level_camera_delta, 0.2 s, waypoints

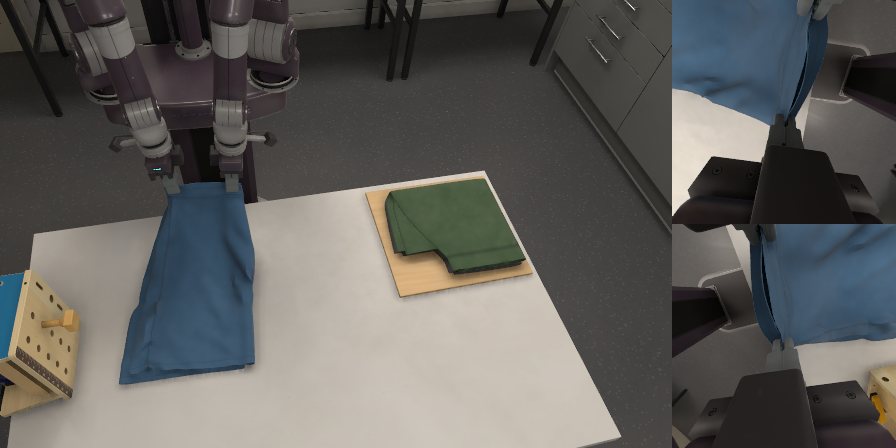R -330 977 820, 9 99 -3, 12 -4 -99, 4. L -196 980 834, -8 100 -4, -13 3 99, 4. Base. Camera 1139, 4 80 60, 100 -5 0

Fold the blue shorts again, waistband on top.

R501468494501498504496 L502468494503499497496 B500500500
